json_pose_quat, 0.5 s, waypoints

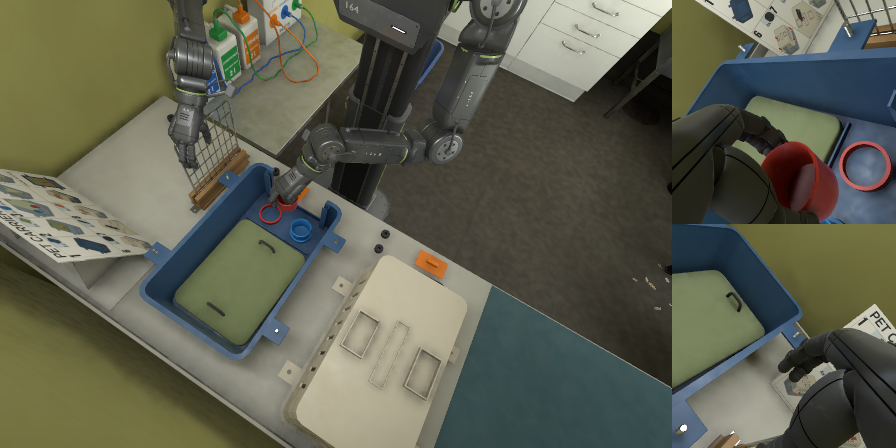R 512 -222 249, -2 1 -100, 97 26 -2, 67, tips 13 -1 104, 20 79 105, 6 79 105, -8 34 55, -18 33 50. L 448 -19 150, -1 1 -100, -88 48 1, 52, tips 13 -8 104, 20 -72 106, 5 -73 105, -8 -35 48, -18 -34 43. Base. Camera 818 240 903, -44 -13 -89, -50 85 12
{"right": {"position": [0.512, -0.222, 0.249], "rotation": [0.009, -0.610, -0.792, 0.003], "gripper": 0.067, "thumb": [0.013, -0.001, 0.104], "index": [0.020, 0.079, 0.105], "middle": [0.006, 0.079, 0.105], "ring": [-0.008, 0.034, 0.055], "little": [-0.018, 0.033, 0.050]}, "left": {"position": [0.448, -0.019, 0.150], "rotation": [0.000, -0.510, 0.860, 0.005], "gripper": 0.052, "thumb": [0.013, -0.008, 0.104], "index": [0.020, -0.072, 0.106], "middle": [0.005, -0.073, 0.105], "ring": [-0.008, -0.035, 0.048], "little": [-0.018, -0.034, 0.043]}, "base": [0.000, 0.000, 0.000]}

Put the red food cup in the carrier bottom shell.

{"right": {"index": [0.020, 0.078, 0.106], "little": [-0.017, 0.033, 0.049]}, "left": {"position": [0.458, -0.076, 0.084], "rotation": [0.001, -0.499, 0.867, 0.001], "gripper": 0.037, "thumb": [0.014, -0.023, 0.103], "index": [0.019, -0.065, 0.106], "middle": [0.005, -0.064, 0.104], "ring": [-0.008, -0.034, 0.048]}}
